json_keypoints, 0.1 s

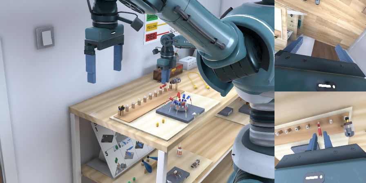R 514 -480 93, 0 0 -100, -14 -99 0, 22. L 370 265 372, 0 0 -100, 0 100 0, 110. Base. Camera -93 944 647, 44 -82 -37, -87 -49 3
{"right": {"points": [514.5, -480.9, 213.3, 517.2, -459.7, 93.4, 511.5, -500.9, 93.2]}, "left": {"points": [370.3, 264.8, 492.1, 370.3, 329.8, 372.1, 370.5, 199.8, 372.1]}, "base": [0.0, 0.0, 0.000]}

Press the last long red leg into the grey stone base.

{"right": {"points": [514.4, -480.8, 196.3, 517.2, -459.6, 76.4, 511.5, -500.9, 76.2]}, "left": {"points": [370.4, 264.8, 492.1, 370.4, 329.8, 372.1, 370.6, 199.8, 372.0]}, "base": [-0.1, -0.1, 0.000]}
